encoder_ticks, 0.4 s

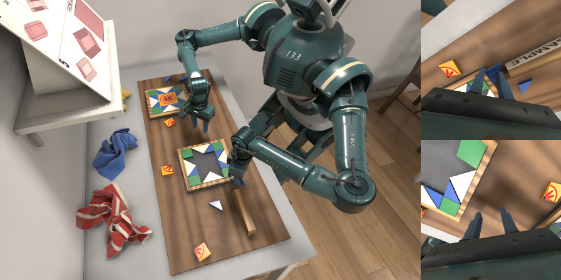R joints 75 28 -86 108 -103 91 44, 398 -63 69, 1 1 -100, 59 -81 0, 40. L joints 75 56 -88 123 77 -86 17, 367 210 61, -1 1 -100, 77 64 0, 27. Torso joints 331. Base. Camera 652 602 842, -26 -58 -77, -91 42 -1
2906,2364,1068,3278,871,3081,2546,40,2898,2687,1048,3444,2927,1068,2239,27,331,0,0,2048

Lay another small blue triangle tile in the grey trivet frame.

2914,2555,1064,3352,891,3055,2427,40,2929,2523,1034,3319,2939,1063,2243,17,330,0,0,2048
